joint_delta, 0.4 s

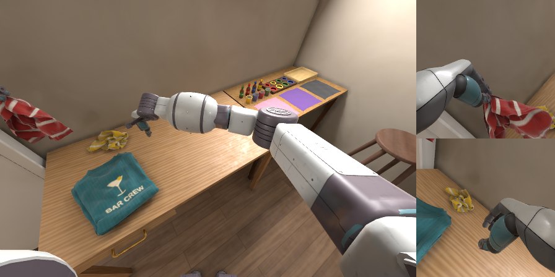R joints 76 4 -86 83 41 -57 43, 660 324 981, 6 5 -100, 73 68 8, 36, tips 21 30 154, 30 86 155, 6 86 154. L joints -30 69 57 111 64 -51 17, 551 692 1267, 44 8 -90, -88 -16 -44, 0, tips 22 -48 154, 32 -61 154, 7 -59 154. Torso joints 567. Base. Head 0 49. Camera 107 0 1545, 66 0 -75, 0 -100 0

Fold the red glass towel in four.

R498500499498501502499499t500500500i500499500m500500500 L514538535493547465489500t503467486i497520491m499509495 B500500500
